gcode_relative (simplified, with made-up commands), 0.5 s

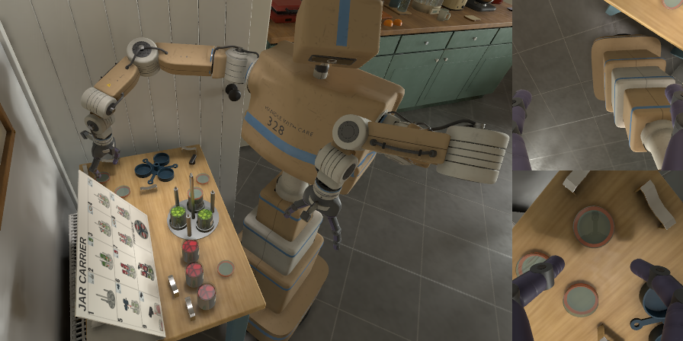R 409 -556 73, 2 -17 -99, -98 -19 1, 64, tips 0 -41 146, 0 40 147. L 295 195 273, 0 0 -100, -1 -100 0, 126, tips 0 75 146, 0 -74 147. Base. Camera 817 322 955, -61 -37 -70, -60 79 10

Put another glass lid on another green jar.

T1 G91 G1 X11.1 Y-27.4 Z-15.7 A-0.9 B-0.5 C1.0 S64.5
